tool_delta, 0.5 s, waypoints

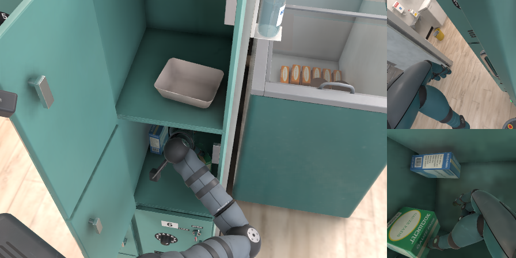R 20 945 703, 58 73 35, -53 1 85, 56, tips 31 1 126, 15 101 125, 6 44 74, -10 40 66, -21 39 60. L -312 486 300, 0 100 0, 57 0 -82, 96, tips 15 12 123, 21 -106 124, 4 -106 125, -13 -107 122, -28 -104 102. Camera 1957, 1 79 61, 100 -1 0

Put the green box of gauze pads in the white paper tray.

R506465495500501501507t484492499i500500500m500500501r500500500l500500500 L498503500500500500500
